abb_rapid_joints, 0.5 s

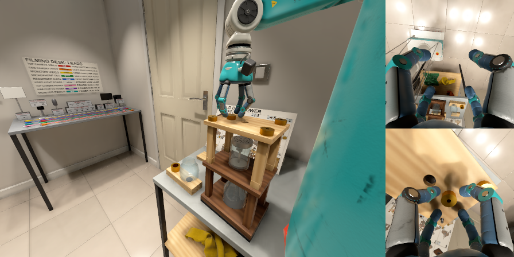R joints 28 114 -30 134 -74 73 -135, 285 -420 326, 1 1 -100, 99 -13 1, 43, tips 0 -28 124, 28 0 123, 0 28 123, -28 0 123. L joints 69 85 -32 128 -63 109 117, 307 320 453, 1 0 -100, 63 77 0, 77, tips 0 45 123, 45 0 123, 0 -46 123, -46 0 123. Torso joints 511. Base. Head -50 20. Camera 136 -71 406, 61 -72 -34, -77 -64 0
T_ROB_R: MoveAbsJ [28.3,113.8,-29.7,133.6,-73.6,73.1,-134.7], vmax, fine, tool0;
T_ROB_R: g_MoveTo 42.7;
T_ROB_R: Set_thumb [0.0,-28.0,123.5];
T_ROB_R: Set_index [28.2,0.0,123.2];
T_ROB_R: Set_middle [0.0,28.1,123.0];
T_ROB_R: Set_ring [-28.0,0.0,123.3];
T_ROB_L: MoveAbsJ [69.1,84.6,-31.6,128.3,-62.8,109.0,117.3], vmax, fine, tool0;
T_ROB_L: g_MoveTo 77.5;
T_ROB_L: Set_thumb [0.0,45.4,122.7];
T_ROB_L: Set_index [45.1,0.0,122.7];
T_ROB_L: Set_middle [0.0,-45.5,122.8];
T_ROB_L: Set_ring [-46.0,0.0,123.3];
Set_torso [511.0];
Set_base [0.0,0.0,0.0];
Set_head [-49.9,19.9];

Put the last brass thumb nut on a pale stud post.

T_ROB_R: MoveAbsJ [27.4,113.9,-30.6,134.0,-74.6,71.7,-134.6], vmax, fine, tool0;
T_ROB_R: g_MoveTo 42.3;
T_ROB_R: Set_thumb [0.0,-28.2,123.7];
T_ROB_R: Set_index [28.0,0.0,123.1];
T_ROB_R: Set_middle [0.0,27.8,122.9];
T_ROB_R: Set_ring [-28.1,0.0,123.4];
T_ROB_L: g_MoveTo 77.7;
T_ROB_L: Set_thumb [0.0,45.3,122.7];
T_ROB_L: Set_index [45.3,0.0,122.5];
T_ROB_L: Set_middle [0.0,-46.1,122.7];
T_ROB_L: Set_ring [-46.0,0.0,123.4];
Set_base [0.1,0.0,0.0];
